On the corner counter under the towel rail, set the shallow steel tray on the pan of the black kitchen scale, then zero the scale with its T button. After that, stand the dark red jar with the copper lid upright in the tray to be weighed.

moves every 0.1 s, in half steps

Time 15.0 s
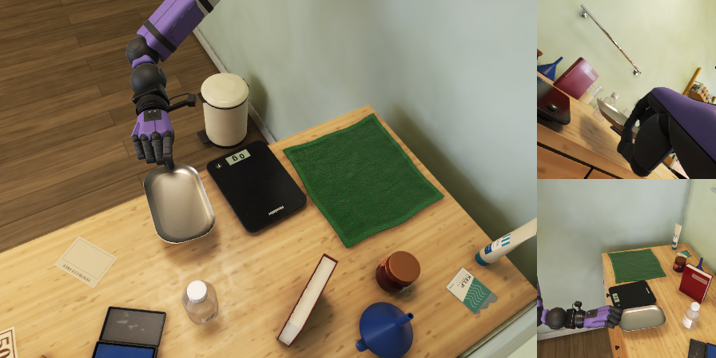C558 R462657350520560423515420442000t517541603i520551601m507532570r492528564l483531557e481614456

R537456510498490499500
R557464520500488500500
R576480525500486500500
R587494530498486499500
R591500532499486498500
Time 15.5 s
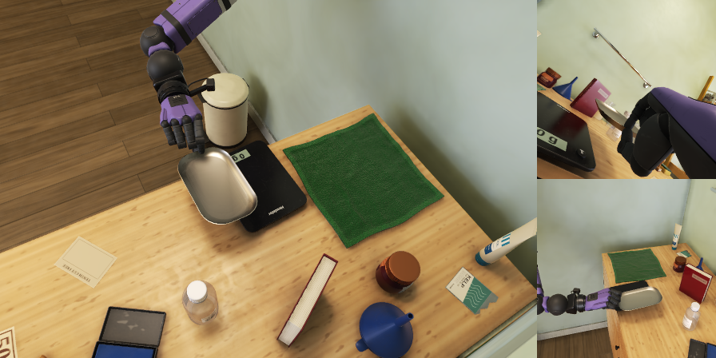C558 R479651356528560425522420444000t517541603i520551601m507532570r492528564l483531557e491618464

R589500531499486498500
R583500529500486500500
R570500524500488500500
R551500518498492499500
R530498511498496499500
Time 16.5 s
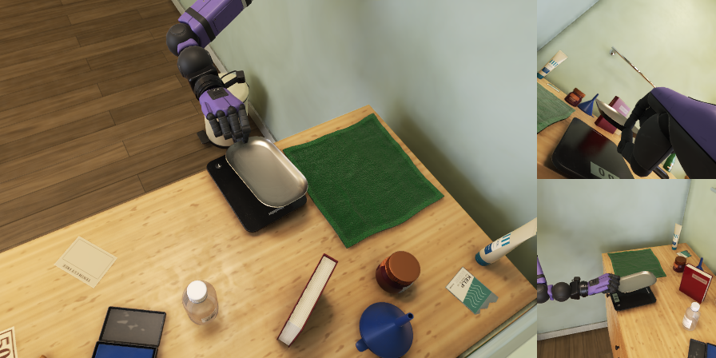C558 R498651363535560429527420446000t517541603i520551601m507532570r492528564l483531557e502620472

R498514499498508499500
R499520502501510498500
R500520500500508500500
R500526500504506501500
R501534498511502505500
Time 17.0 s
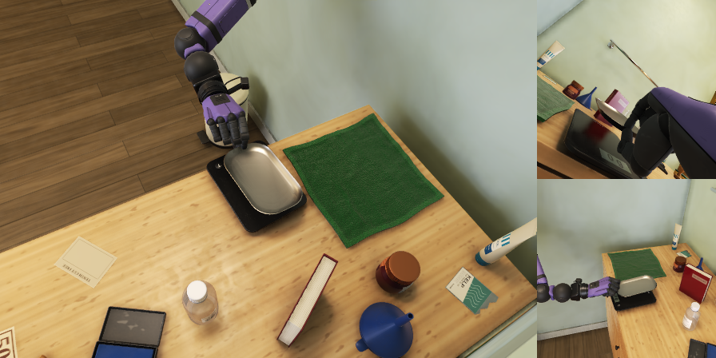C558 R498657363530562428523421443000t517541603i520551601m507532570r492528564l483531557e504620474

R502532501521500508500
R499522498524500511500
R500514500528500510500
R500516500530500511500
R499516502532500513500
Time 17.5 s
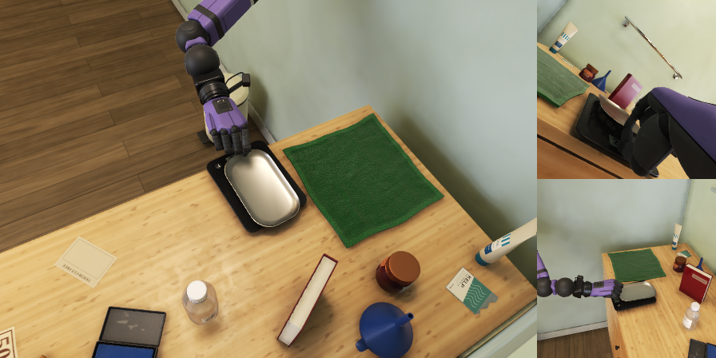C558 R498662363524579444531439427000t517542603i520552602m507532570r492528564l483531557e505620475

R499514504534502514500
R501512504536502514500
R501510502536500514500
R499510502536500514500
R499510502536500514500t504516488i504485488
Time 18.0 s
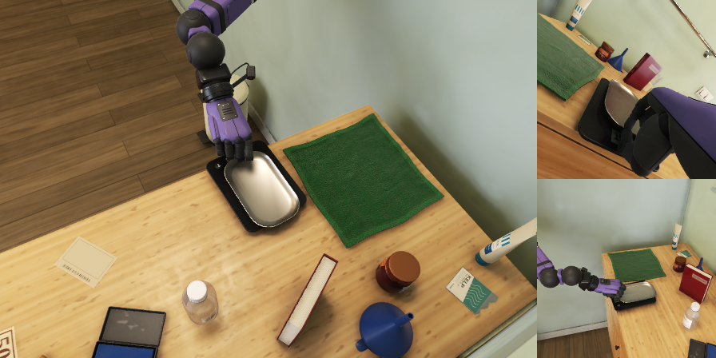C558 R497664364512595470536468412000t517541604i520552602m507532570r492528564l483531557e504620473

R499506502526500509500t501506496i501495497r500500499
Rt500500499i500501500r500500501
R499500502504500501500t500499499i500502501r499500500
Rt500498499i499503501r500500499
R500500500t500497499i499504501r500500499
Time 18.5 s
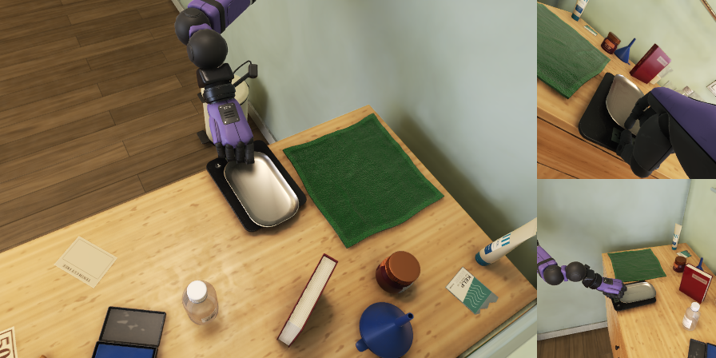C558 R497664364509597479537477410000t517538604i520555603m507532570r492528565l483531557e503619470

Rt500491499i498512502m500501508r500501505l500501504
Rt500488501i498510502m500502507r500501506l500500506
Rt500487502i499506501m500500509l500501510
Rt501490501m500502508r500501503l500500505
R501500502t501492501m500502507r500501503
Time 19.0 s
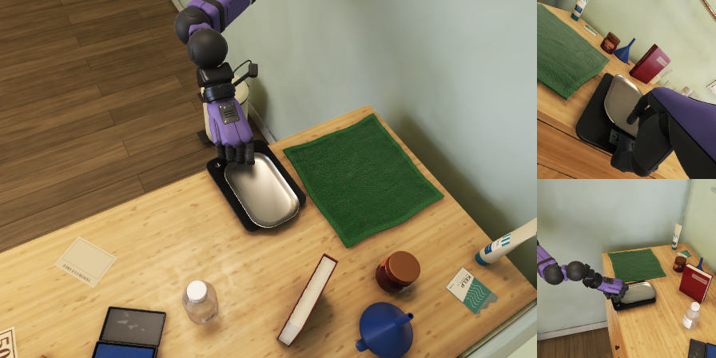C558 R497664364509597479537478410008t517527603i518565605m507534582r492530572l482531565e503619470

R501486502498500501500m500503505r499501503l500501502
R496466501492502506500t501497501r499501503
R480450498485502510500t500505499m499501502r500501503l500501502
R464448496479502515500t500507498r500501503l500501502
R450460494477502516500t500507498m500500501l500501504
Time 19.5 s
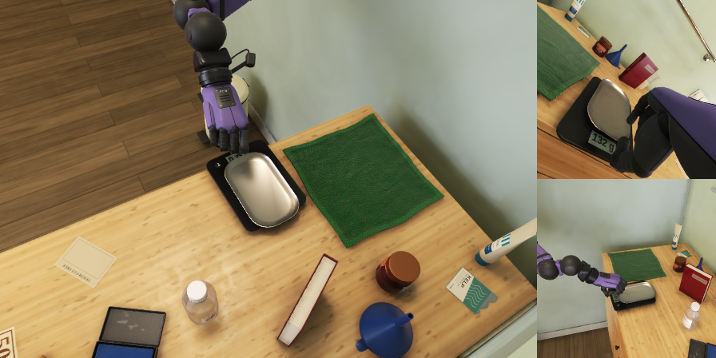C558 R492654363500595469538471412008t517528603i518565605m506536586r491531577l482532568e504620472

R448474492479504517500t500504500
R458486495484502514500
R476492497489502509500
R488496499t500500501
hold
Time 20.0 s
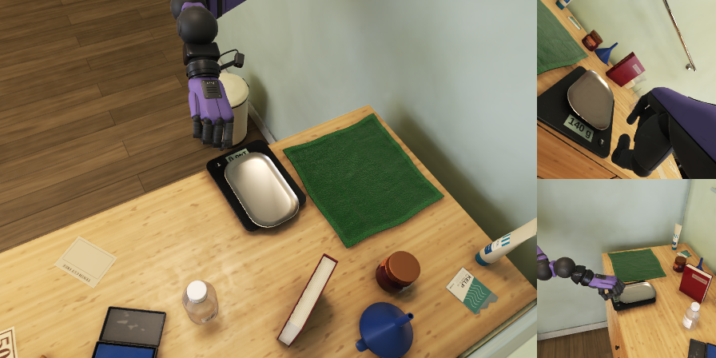C558 R484651362492591459540465415005t517531604i518565605m507536586r491532578l482533570e505620474

hold
hold
R502500501t502501501i500502501m500500501
Rt520510503i499514507m499507512r500501503l500500501
Rt539527498i500544507m497538534r497517526l498503510
Rt544544486i506564492m497585528r493560539l489528530
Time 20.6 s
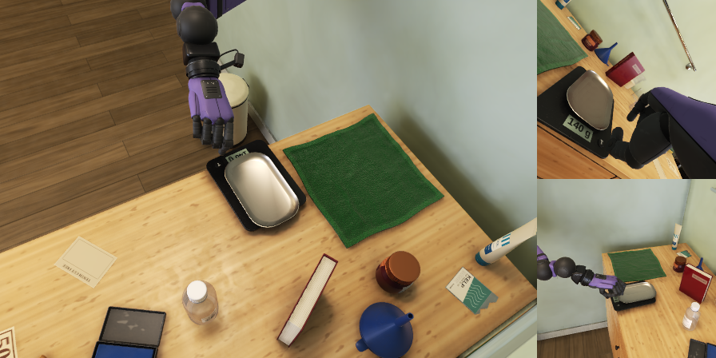C558 R484651362492591459540465415009t538540608i517582612m505546602r491534586l481533573e505620474

Rt528553473i506553485m499599500r492596517l479567524
Rt500551468i508531482m501570483r494589489l481575504
Rt488533478i505513489r498549481l488558483
Rt490514491i503504497r500514490l495525484
Rt497498503i496486513m500491507r501497502l497507494
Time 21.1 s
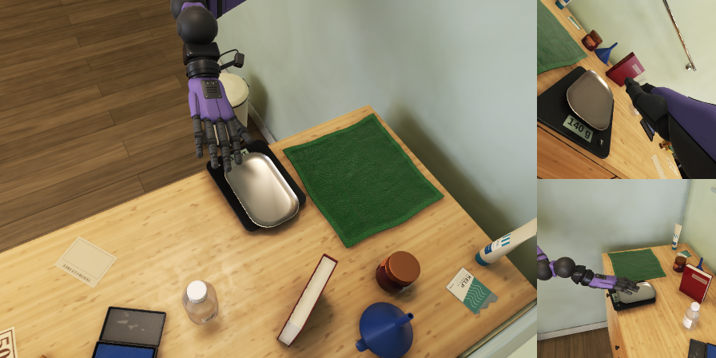C558 R484651362492591459540465415023t558603573i526638594m504643604r483636599l460616586e505620474

Rt497481512i491455527m499448519r501474515l499491507
Rt487467513i493426524m500415505r505424511l508455518
Rt475457505i497427509m502411475r507411487l518427501
Rt470460495i500454499m503446467r507429466l519432481
Rt479474494m502477475r504468471l521463471
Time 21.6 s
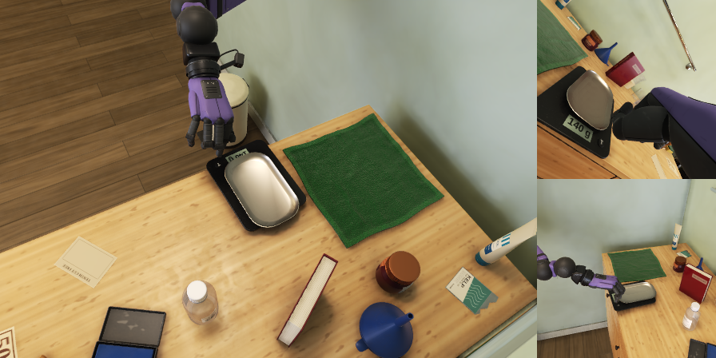C558 R484651362492591459540465415000t534559585i518554621m505543598r489543597l471544592e505620474

Rt489487497i500494498m501493489r502491486l510488480
Rt496497497i500499500r501496492
R500506500t498498499i500499500r500498493l501499496
R499522498t499499499r500498495l500499498
R499536496t499499498i500499500
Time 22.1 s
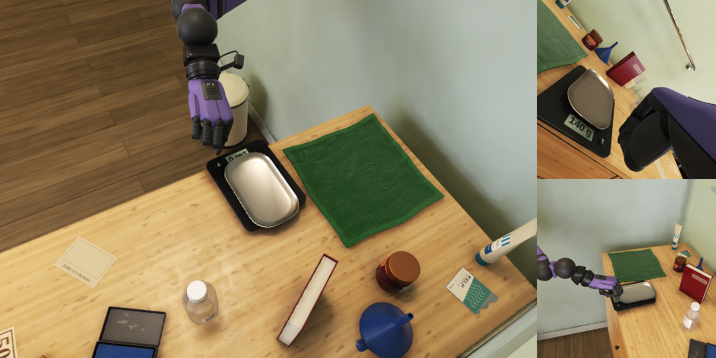C558 R484653362492591459539465415000t523545582i518551620m506536587r491532578l480532571e505620475

R499544496t499500498
R499542498i500499500
R498534499t499500500
R500524500t499500500
R500520500
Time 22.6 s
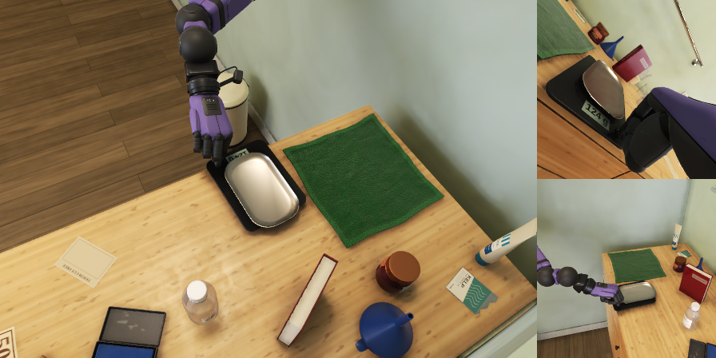C558 R484662361492591459539465415000t522545580i518550619m506536587r491531578l480532571e505620475

R502516501
R501516502
R501512502
R501500502
R501482502
